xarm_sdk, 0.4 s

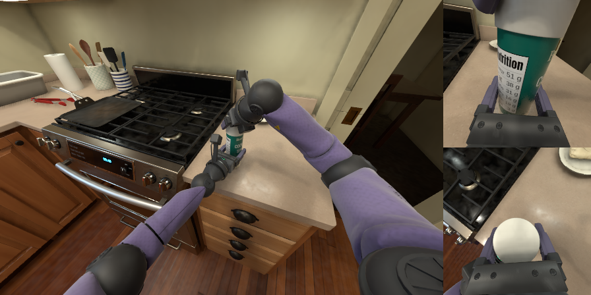R 453 -228 1084, 70 -6 -72, -8 -100 0, 57. L 450 -234 984, 56 -83 -2, -83 -56 0, 53. Camera 118 -38 1318, 69 -31 -65, -40 -91 0
right.set_servo_cartesian([453.3, -228.0, 1084.0, 179.7, -44.3, -4.4])
right.set_gripper_position(708)
left.set_servo_cartesian([450.0, -234.5, 984.4, 177.9, -88.9, -53.9])
left.set_gripper_position(657)

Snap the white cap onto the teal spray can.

right.set_servo_cartesian([453.4, -227.5, 1084.9, 180.4, -44.3, -4.8])
right.set_gripper_position(845)
left.set_servo_cartesian([450.0, -235.0, 984.4, 195.0, -89.2, -70.9])
left.set_gripper_position(844)
